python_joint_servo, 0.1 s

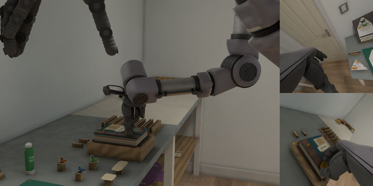R joints -5 -1 91 -37 -93 100, 343 -374 98, 0 1 -100, -17 -98 -1, 22, tips 15 25 125, 22 63 126, 5 61 126, -12 43 56, -28 40 50. L joints 26 16 116 -164 104 -172, 526 210 393, 0 -1 -100, -100 0 0, 96, tips 15 12 123, 26 -105 124, 5 -106 125, -16 -106 122, -40 -102 103. Torso joints 714. Base. Camera 515 620 407, -20 -96 -18, -98 20 1
right.servo_j([-0.092, -0.010, 1.587, -0.639, -1.617, 1.753])
right.gripper.move(0.022)
right.move_thumb(0.015, 0.025, 0.125)
right.move_index(0.022, 0.063, 0.126)
right.move_middle(0.005, 0.061, 0.126)
right.move_ring(-0.012, 0.043, 0.056)
right.move_little(-0.028, 0.040, 0.050)
left.servo_j([0.454, 0.277, 2.024, -2.860, 1.815, -3.010])
left.gripper.move(0.096)
left.move_thumb(0.015, 0.012, 0.123)
left.move_index(0.026, -0.105, 0.124)
left.move_middle(0.005, -0.106, 0.125)
left.move_ring(-0.016, -0.106, 0.122)
left.move_little(-0.040, -0.102, 0.103)
torso.move(0.714)
base.move(0.000, 0.000, 0.000)

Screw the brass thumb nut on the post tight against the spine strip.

right.servo_j([-0.238, 0.018, 1.720, -0.620, -1.314, 1.382])
right.gripper.move(0.033)
right.move_thumb(0.015, 0.021, 0.125)
right.move_index(0.022, 0.068, 0.126)
right.move_middle(0.005, 0.070, 0.125)
right.move_ring(-0.012, 0.040, 0.061)
right.move_little(-0.028, 0.039, 0.055)
left.servo_j([0.454, 0.276, 2.025, -2.861, 1.815, -3.010])
